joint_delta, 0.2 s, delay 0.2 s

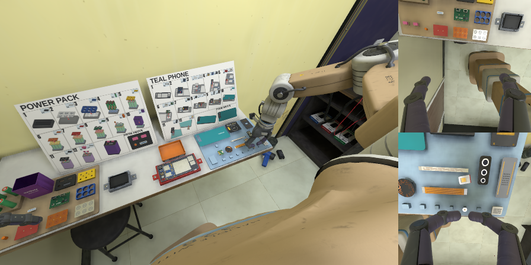R joints 91 67 -125 98 -55 -5 -143, 312 -472 31, 1 0 -100, -14 -99 0, 11, tips 0 -14 130, 0 14 131. L joints 132 43 -129 124 -67 19 -105, 329 307 236, 0 0 -100, 0 -100 0, 126, tips 0 75 146, 0 -74 147. Torso joints 553. Base. Head -30 50. Camera 84 -40 619, 55 -33 -77, -51 -86 0

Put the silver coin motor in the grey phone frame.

R478482498476515505502499t500500500i500500500 B500500500
